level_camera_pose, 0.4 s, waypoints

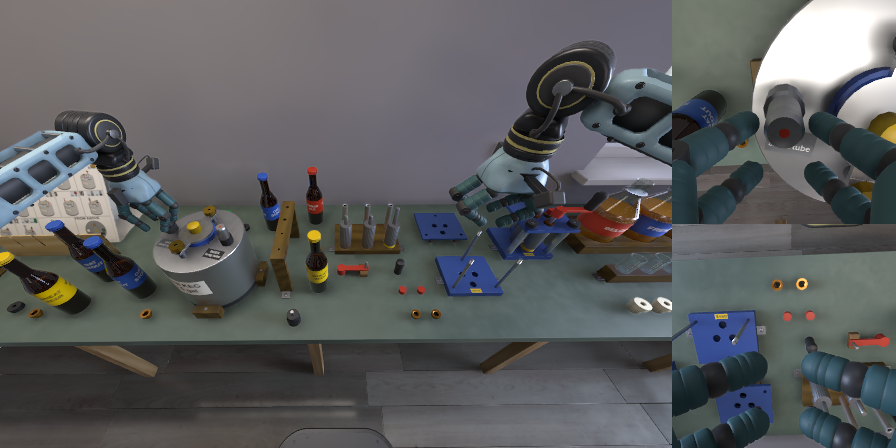R 260 296 301, 0 100 0, -100 0 2, 16, tips 18 -16 109, 19 17 109, -19 16 109, -19 -16 109. L -427 403 408, 0 100 0, 100 0 -6, 29, tips 19 23 131, 19 -23 131, -19 -22 131, -19 22 131. Base. Head 0 45. Camera 1367, 0 71 70, 100 0 0
R565574325500600500400500502016t500500500i500500500m500500500r500500500 L393601352500600500600500494029t500500500i500500500m500500500r500500500 B500500500 E500500

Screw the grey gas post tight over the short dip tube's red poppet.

R565574325500600500400500502017r500500499 L397601354500600500553500585030m500499500
